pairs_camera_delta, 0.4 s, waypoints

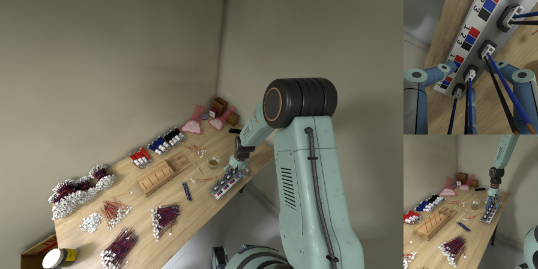R 186 207 824, 0 66 75, -65 -58 50, 53, tips 0 -35 147, 30 17 147, -30 17 146. Base. Camera 796, 0 -66 -75

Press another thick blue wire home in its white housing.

position x=+32 y=-33 z=+4 rotation rx=-0.2 ry=+0.0 rz=+0.0 grip=+1 thumb thumb_x=+0 thumb_y=-1 thumb_z=+0 index index_x=+0 index_y=+0 index_z=+0 middle middle_x=+0 middle_y=+0 middle_z=+0 | base forward=+0 left=+0 turn_left=+0.0
